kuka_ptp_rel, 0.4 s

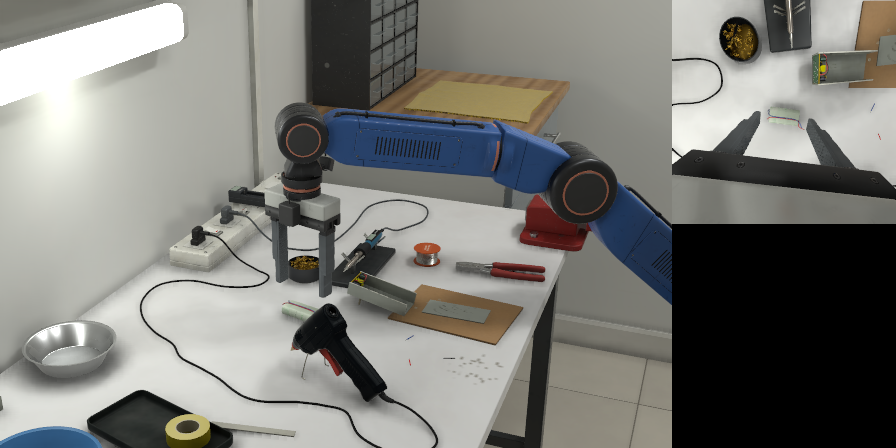R joints -74 42 40 0 97 -46, 514 796 66, 1 0 -100, -86 -51 -1, 86. Camera -877 1313 790, 85 -36 -38, -39 -92 0

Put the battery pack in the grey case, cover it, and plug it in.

PTP_REL {A1 0.14, A2 -0.44, A3 2.00, A4 0.52, A5 -1.66, A6 -0.09}
